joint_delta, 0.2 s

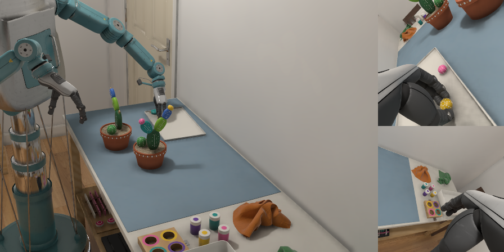R joints 33 51 -14 120 46 -93 31, 464 -326 360, 0 0 -100, 100 0 0, 96, tips 15 -12 123, 21 106 124, 4 106 125. L joints 47 49 -94 37 -19 41 74, 430 449 19, 0 0 -100, -69 73 0, 17, tips 15 -31 124, 24 -63 125, 6 -63 125. Torso joints 466. Base. Camera 1263 -1413 976, -31 84 -44, 93 36 3

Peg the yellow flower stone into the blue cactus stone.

L510520492537492486514485t500492498i499504499m500505498 B500500500
